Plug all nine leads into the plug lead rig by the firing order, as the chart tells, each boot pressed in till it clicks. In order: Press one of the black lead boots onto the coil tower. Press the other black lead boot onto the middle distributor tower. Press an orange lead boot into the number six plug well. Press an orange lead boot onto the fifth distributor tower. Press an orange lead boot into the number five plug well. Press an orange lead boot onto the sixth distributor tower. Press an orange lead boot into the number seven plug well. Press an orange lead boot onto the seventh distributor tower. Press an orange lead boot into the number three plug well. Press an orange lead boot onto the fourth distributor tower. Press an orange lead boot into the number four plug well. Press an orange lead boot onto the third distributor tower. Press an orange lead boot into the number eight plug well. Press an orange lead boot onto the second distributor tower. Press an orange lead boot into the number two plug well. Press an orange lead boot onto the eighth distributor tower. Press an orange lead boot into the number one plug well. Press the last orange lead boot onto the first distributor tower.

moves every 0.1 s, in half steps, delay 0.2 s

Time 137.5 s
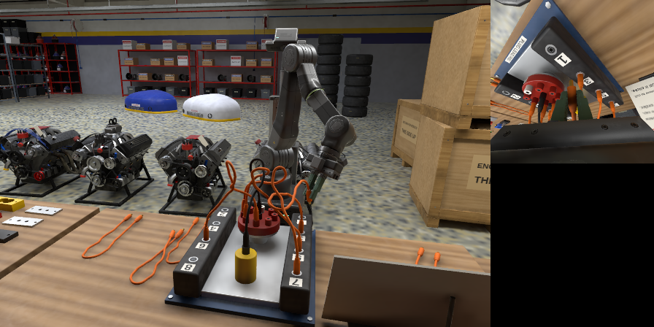C517 R547598487456583465567505426014e548493575

R406530482478488513500
R415530476484490512500
R431524466489494506500
R448516460495498503500
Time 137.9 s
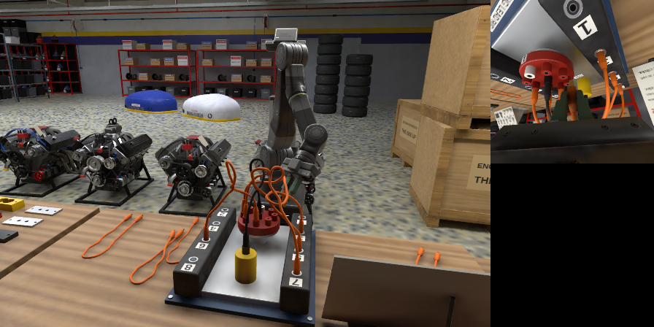C517 R527603484452571448574501433014e543493573

R464508465
R476504475
R487500488
hold
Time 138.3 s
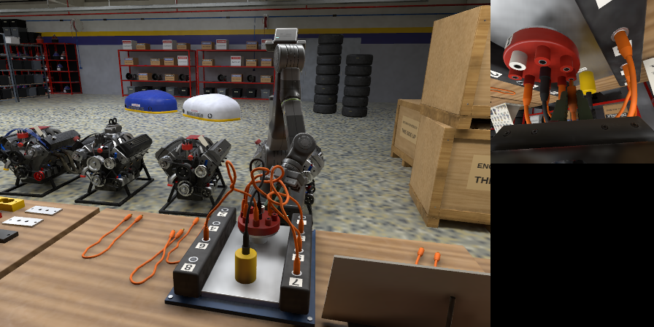C517 R519606477452569446574500433014e540495565

hold
hold
R498500500
R500504500498500500500
R502506500496500501500
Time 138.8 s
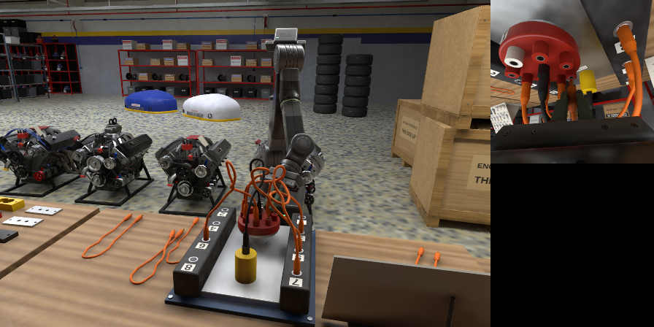C517 R518606477452569446574500433014e540496565

R500508500
R498510502
R500510502
R500512502
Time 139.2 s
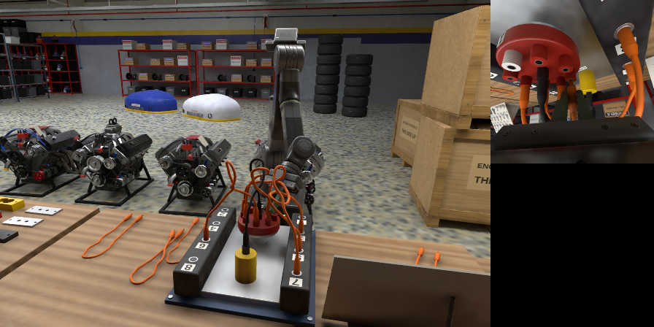C517 R518608476451568445574499433014e540496563

R500514500
R500516500
R500514500
R500518500
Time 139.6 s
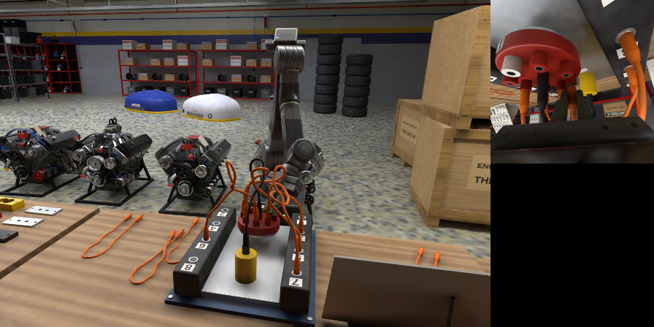C517 R518610477451567445574499433014e540497561

R500522498
R498520498
R498522498
R498528498
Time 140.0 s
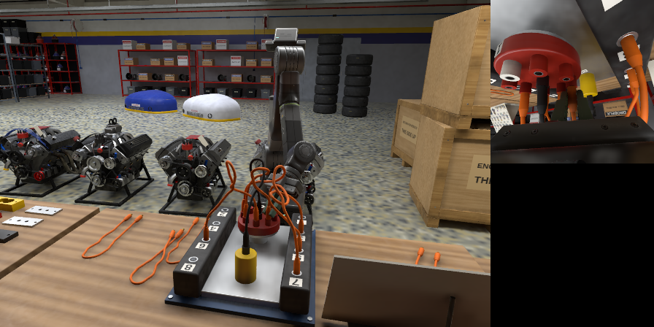C517 R518611477451567444574499433014e540497559

R500502498502500500500
R500502498503500497500
hold
hold
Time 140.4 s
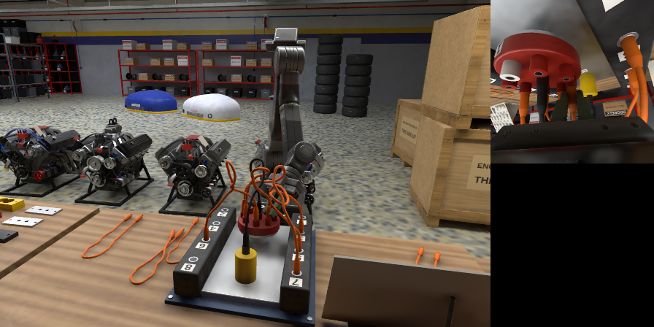C517 R518611477451567445574500433014e540497560

hold
hold
R500500500500500500500
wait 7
R500500500500500500510
hold
hold
hold
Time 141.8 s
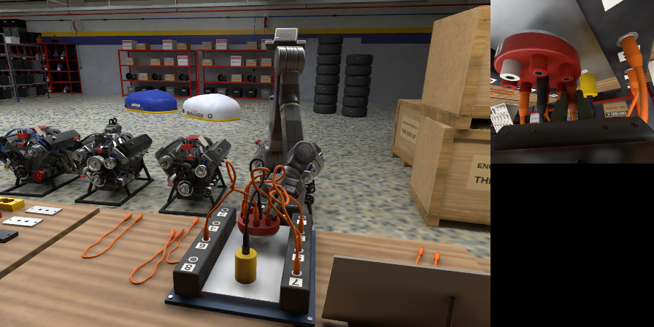C517 R518611477450567445574500433020e540497560

R498498502
hold
hold
R503498503
R511490514500500498500
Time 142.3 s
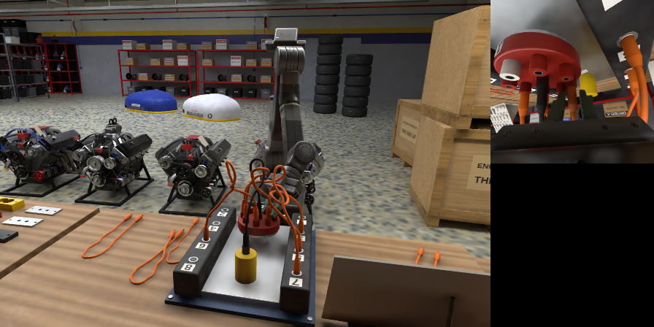C517 R518611477450567445574500433024e540497560

R522478528502500498500
R529462549504502499500
R529450567507504503504
R506444585514510507500
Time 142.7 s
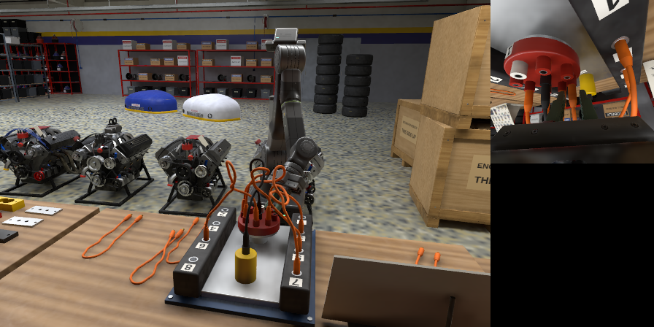C517 R523606482451568446574500433024e542495568

R479446599523516511507
R456450610532522514500
R445454614536526515511
R438458612540526514500
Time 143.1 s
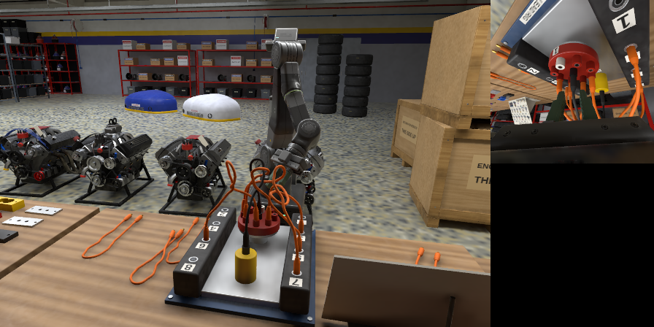C517 R520595503441571462566516427031e539491589

R435466604541526509500
R431486589546526502500
R428504573548524494500
R425516559548524487500
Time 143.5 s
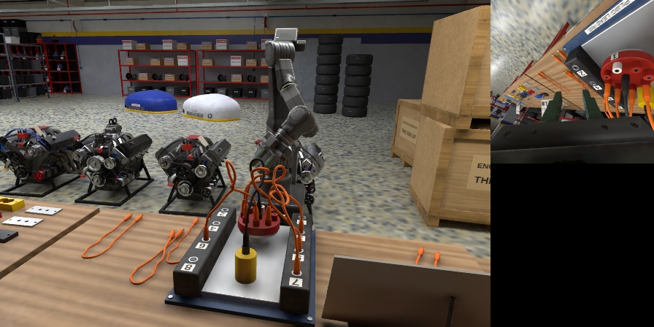C517 R506588525433574496551542425035e535490600

R426522555550524483500
R427526549546522476500
R428528546542518468500
R431530542537516461500
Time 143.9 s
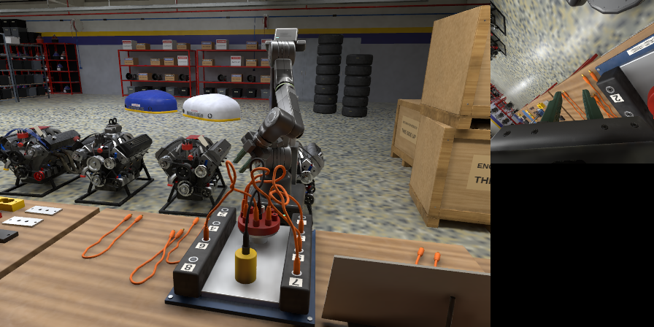C517 R490593537446578533547560436035e536491588

R434530537529514457500
R436532534527514453500
R435536529524512452500
R433550513516510450500
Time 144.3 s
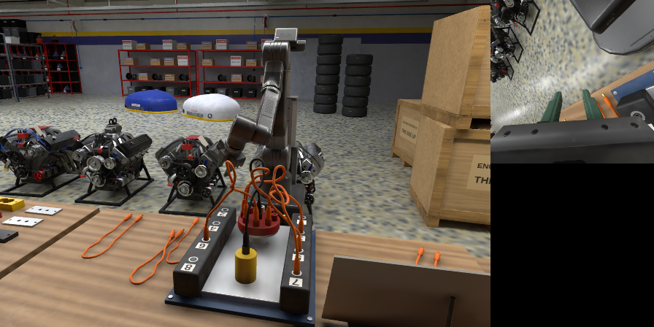C517 R476599546477580556560557444035e527494572

R434564498507508449500
R433576482501506447500
R434586467494506446500
R435588463490508447500
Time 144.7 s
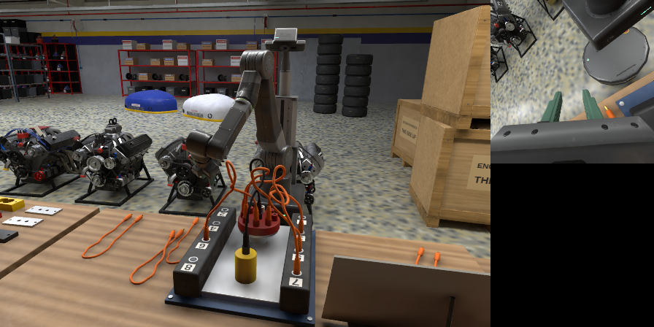C517 R462613545513577562575533443035e505505554

R439584464489506451500
R448570470491504459500
R463550479493504469500
R481526490497502484500
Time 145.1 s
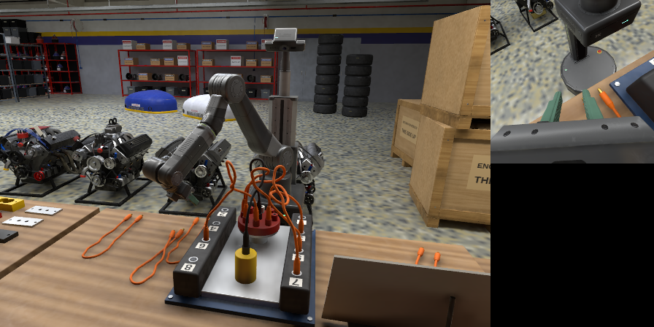C517 R448631537544570556579500439035e480526540

hold
R504498499498500500500
R502498502
hold
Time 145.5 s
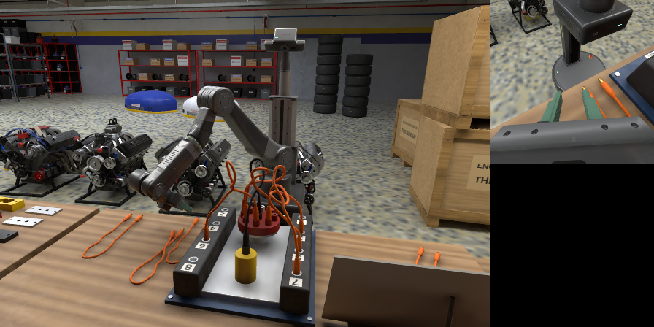C517 R446634536550568554578493438035e475531538

hold
hold
R504498499
R506498499
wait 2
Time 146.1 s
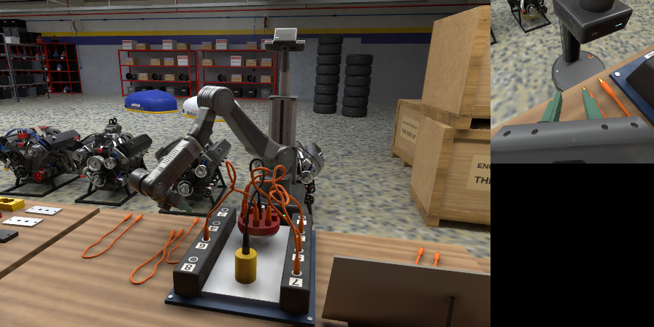C517 R446634536550568554578493438035e475531538

hold
R525500493500498502500
R549500481
R569504471498496502500
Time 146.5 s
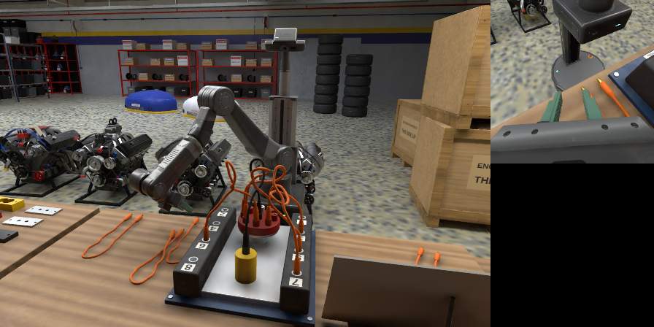C517 R448634535549568555578493438035e477531538

R575510469498494502500
R565522480
R547532492498498500500
R527534500
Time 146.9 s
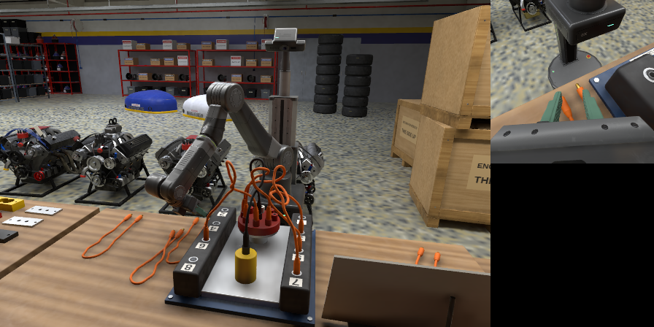C517 R463637529546569556581494441035e485528533

R513526505
R505514505
R502504502500500500500
hold
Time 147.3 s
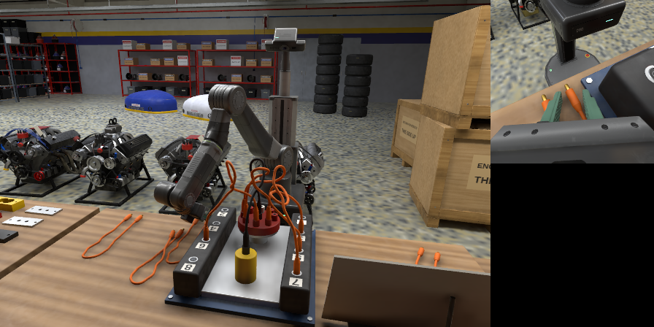C517 R466643529546569556581494441035e486530531

hold
R502498502500500500465
hold
hold
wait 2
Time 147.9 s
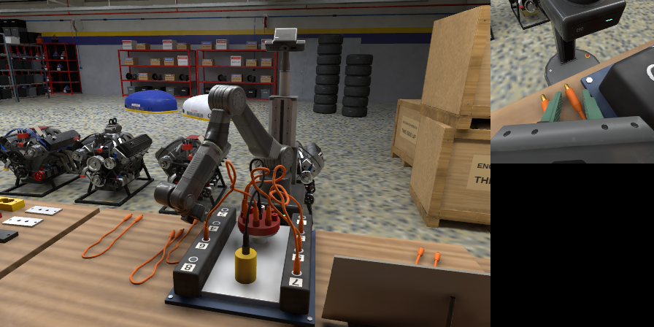C517 R466643529546569556581494441027e486530531

R500502502
R500500502
R500486502497500503500
R498466502493498504500
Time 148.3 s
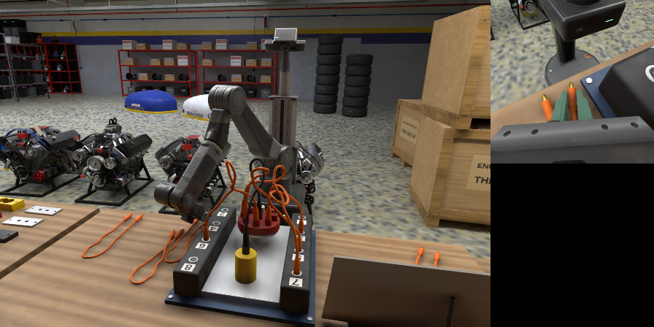C517 R466643529546569556581494441014e486530531

R500444502485496505500
R502432500477496509500
R504440499470494513500
R508456500463490516500
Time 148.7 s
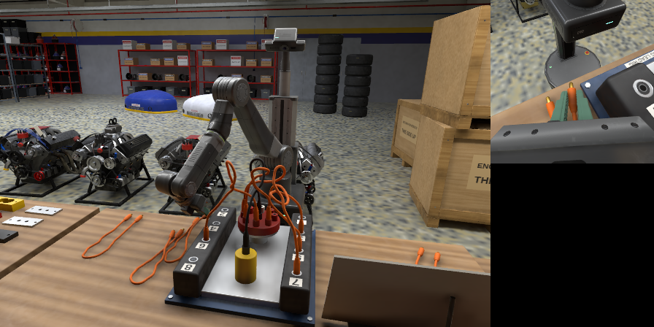C517 R466632529542577549582491444014e491519539

R513470501459490517500
R514476499455490518500
R512478499455488518500
R512476499455488518500
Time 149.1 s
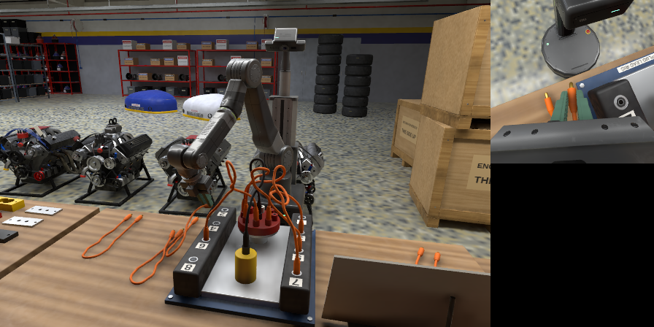C517 R468625529528592526588486454014e503505554

R514476499455490518500
R514476499453490520500
R514474497453490520500
R514472497455490518500
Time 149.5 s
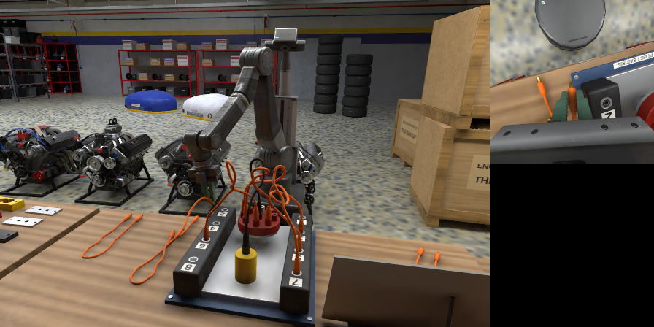C517 R471620528514599494593485467014e514496571

R514472491455488518500
R516472480455488518500
R519470455455490518500
R519468428455490518500
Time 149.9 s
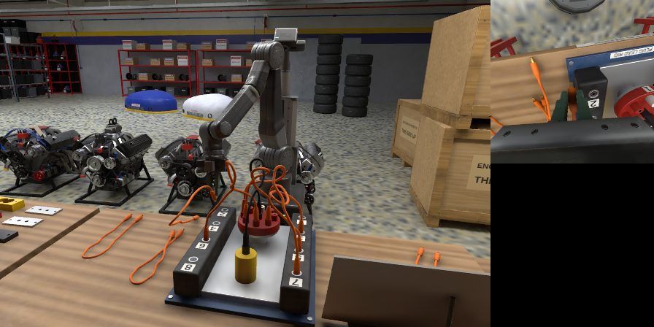C517 R474615526502592461597489480014e524492585

R519470408457488518500
R519474398460490515500
R514488405470492511500
R507506419479494507500
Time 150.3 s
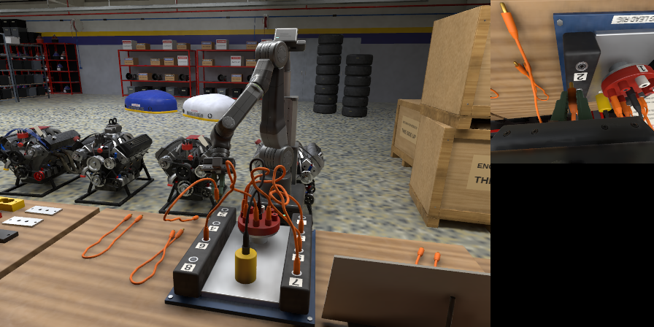C517 R477608508495575434599497489014e526492585

R502520432488496503500
R500528445
R500526461
R501518475
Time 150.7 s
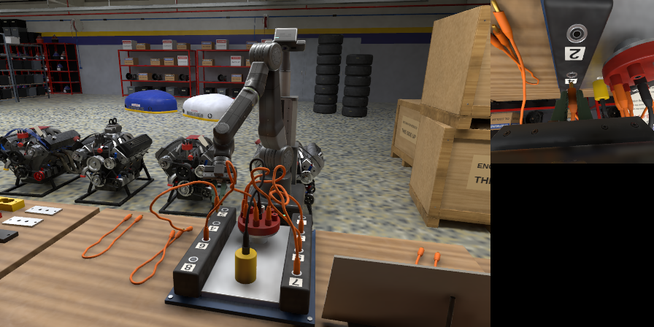C517 R478612492494569428600500492014e518494575

hold
R502500498
hold
hold
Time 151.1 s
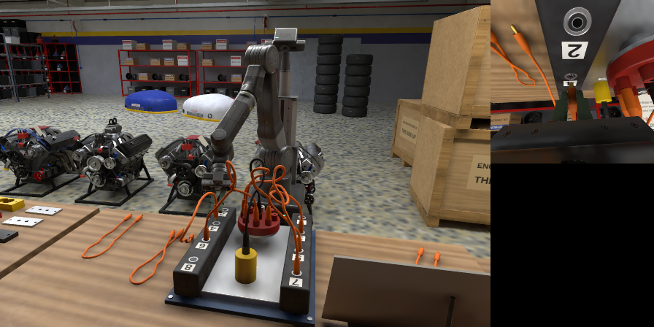C517 R478615489495569427600500492014e516496571

hold
hold
hold
R500500502498500502500
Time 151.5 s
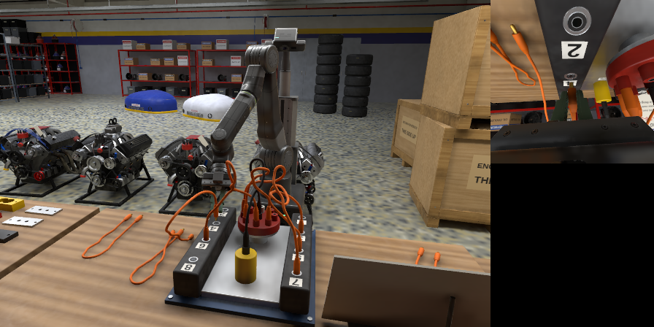C517 R478615489495569427600499492014e516496571

hold
hold
hold
hold
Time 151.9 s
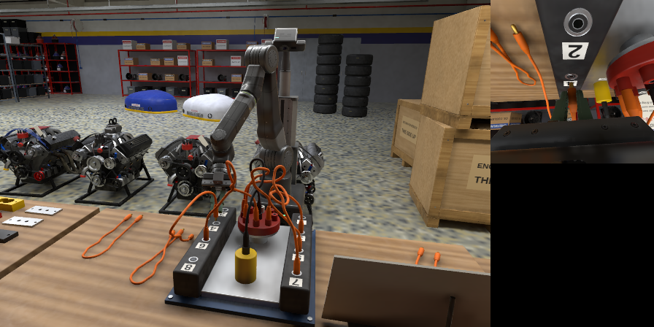C517 R478615489494568427600500492014e516496571

hold
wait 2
R502500500502500500500
R502506502506500499500
R502510502508500498500
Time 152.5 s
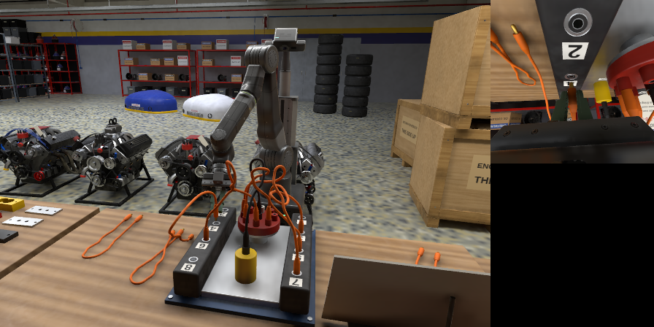C517 R478615489494568427600500492014e516496571

R500512500508500498500
R500510500
R500510500
R500510500
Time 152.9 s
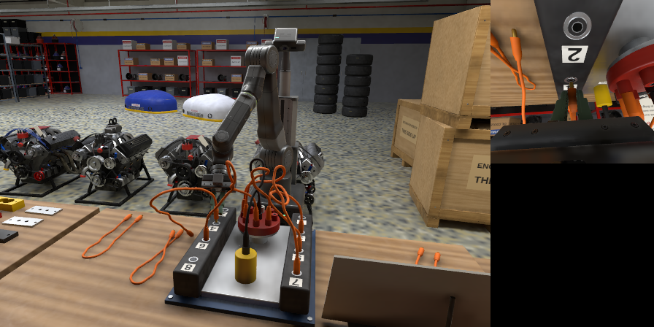C517 R478617489495572431600499492014e516496568

R502512502
R502518502
R502518498
R502514498
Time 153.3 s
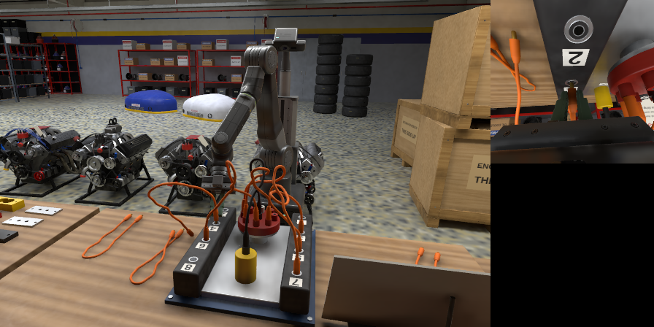C517 R478619489495572431600499492014e514497567

R500518500
R502522500
R502526500
R502528500
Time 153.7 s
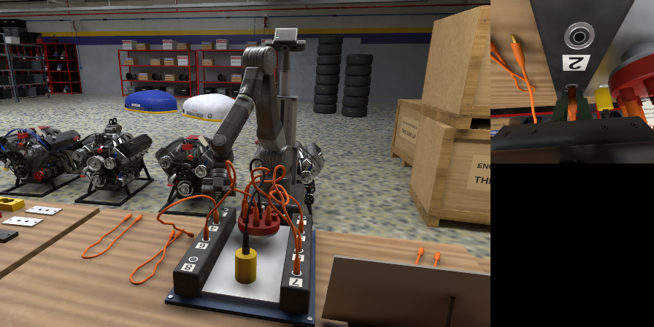C517 R478620489495571430600499492014e513497566

R502528498
R502532498
R500502498500500500500
hold
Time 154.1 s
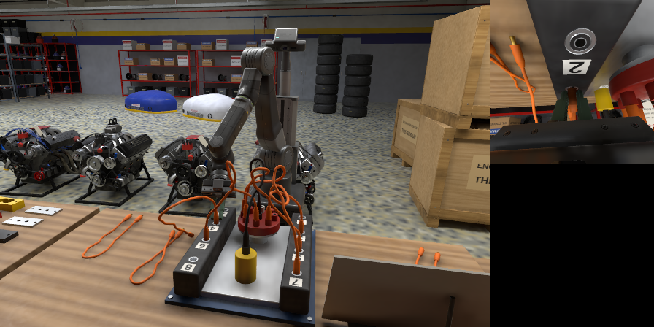C517 R478621489495570429600500492014e512498565

hold
hold
hold
hold
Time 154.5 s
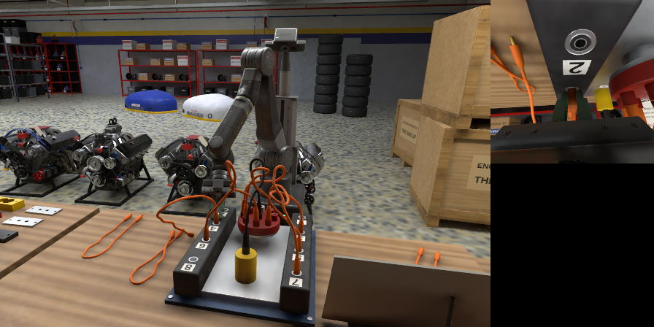C517 R478621489495570429600499492014e512498566

hold
hold
hold
hold
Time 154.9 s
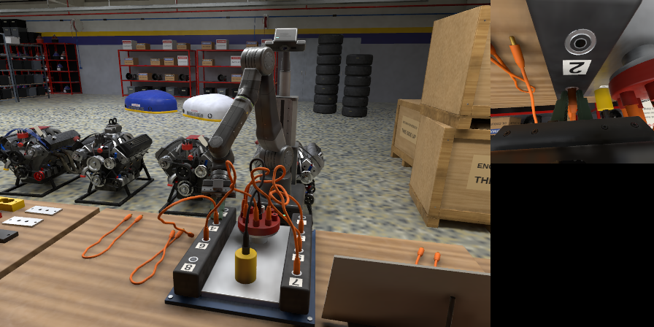C517 R478621489495570429600499492014e512498566

hold
R500500500
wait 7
R500500500500500500511
hold
hold
hold
hold
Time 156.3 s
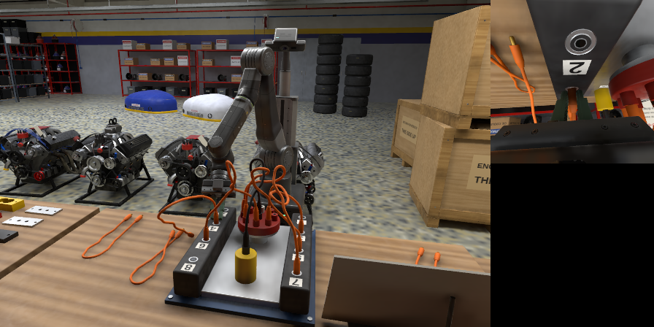C517 R478621489495570429600499492017e512498566

R502498502
hold
hold
hold
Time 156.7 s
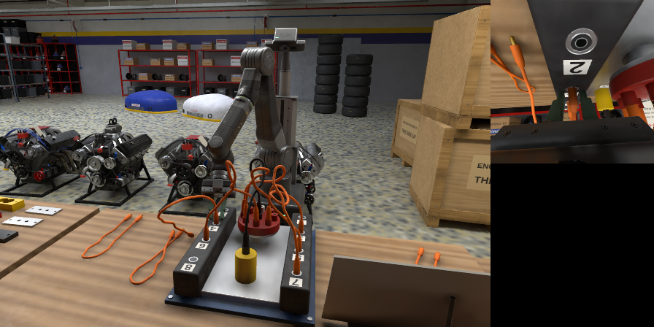C517 R478621489495570429600499492025e512498566

hold
R501490516
R501480534
R500470557504500501500
R498466568506500501500
R500476545504500499500
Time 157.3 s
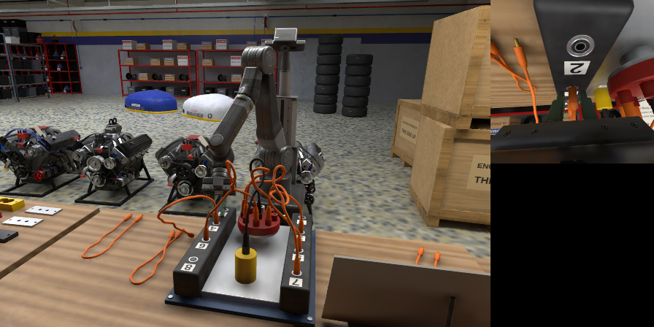C517 R478618494495571429600499492025e516495573

R499492516
hold
hold
R500500500
